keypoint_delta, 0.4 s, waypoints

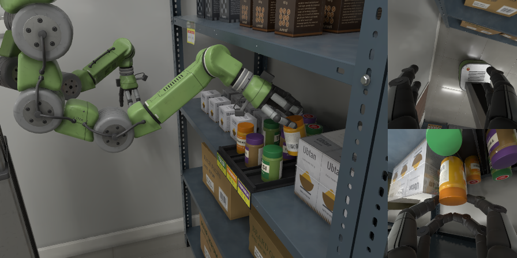R 252 304 794, 82 54 -19, 23 0 97, 44, tips 18 -28 146, 18 32 147, -18 5 139, -18 -4 139. L -294 459 1361, 0 100 0, 49 0 -87, 126, tips 18 74 147, 18 -74 147, -18 -74 147, -18 74 147. Base. Camera 496, -2 39 92, 100 4 0

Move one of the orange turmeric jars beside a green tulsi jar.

R472470444516511588472512561t500539481i500446470m500477485r500523484 L500500500500500500500500500 B499500500
